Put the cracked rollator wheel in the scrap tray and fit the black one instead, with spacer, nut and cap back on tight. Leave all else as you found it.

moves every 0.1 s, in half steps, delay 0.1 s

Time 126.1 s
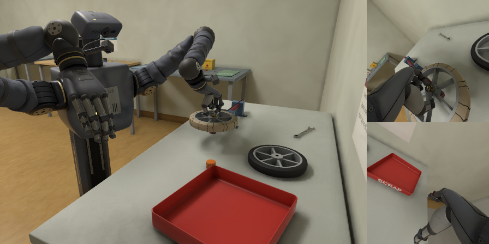C520 R455553386500600500566500425096t515488623i521606624m504606625r487607622l472604602e360526396 L533580486504600504419505441008t518470607i518436608m506457574r490460565l478461559e527509542

L500500500498604500500
L498500500500606500500e523578611
L500500500500604500500e525612615
L502500502500602500500
L502500502500600500500
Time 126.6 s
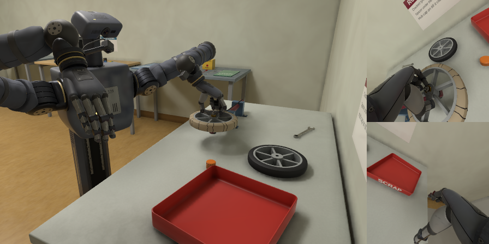C520 R455553386500600500566500425096t515488623i521606624m504606625r487607622l472604602e360526396 L533580486504600498410504544008t518470607i518436608m506457574r490460566l478461560e532532576

L500498500498598500500
L500500500498594500500
L502502500500590500500
L502502498500588500500
L502500498500588500500
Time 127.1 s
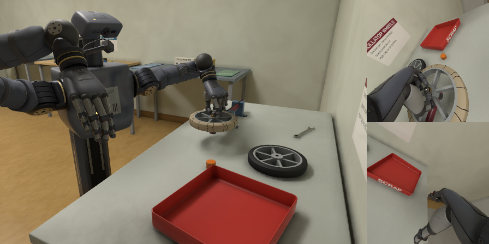C520 R455552386500600500566500425096t515488623i521606624m504606625r487607622l472604602e360526396 L533580486502600496470505595008t518470607i518436608m506457574r490460566l478461560e529548589

L502498498500588500500
L502498498500592500500
L500500500500598500500
L500500498500602500500
L500502498500604500500
